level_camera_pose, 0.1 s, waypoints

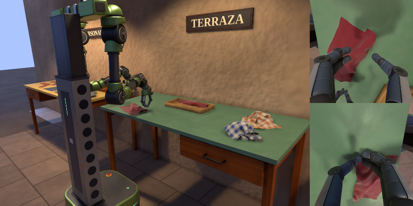R -82 494 1753, 0 100 0, -75 0 -66, 0, tips 0 -8 145, 12 9 147, -12 9 146. L -226 453 1954, 0 100 1, 64 0 77, 49, tips 0 34 146, 12 -32 147, -12 -32 147. Base. Camera 1355, -1 26 96, 100 4 0
R480623688500600500425500434000t500500500i500500500m500500500 L444613738500600501564500577049t500500500i500500500m500500500 B500500500

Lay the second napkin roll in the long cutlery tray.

R476622692500600500426500433059t500468500i500529500m500529501 L444615740500600501564500577061t500506500i500494500m500494500
